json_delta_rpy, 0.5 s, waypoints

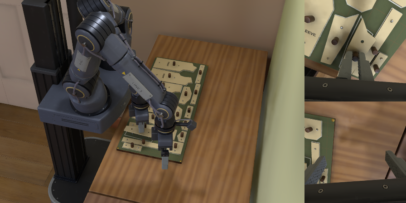R 402 -331 126, 0 0 -100, 26 -97 0, 110. L 275 -180 60, 0 0 -100, 37 -93 0, 11. Base. Camera 612 -1298 1294, -19 71 -68, 97 26 0

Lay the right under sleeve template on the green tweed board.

{"right": {"position": {"x": 0.2, "y": 2.5, "z": 0.0}, "rotation": {"roll": -0.1, "pitch": 0.0, "yaw": 0.0}}, "left": {"position": {"x": -0.3, "y": 1.7, "z": 0.6}, "grip": 0.00}, "base": {"forward": -0.1, "left": -0.3, "turn_left": 0.0}}
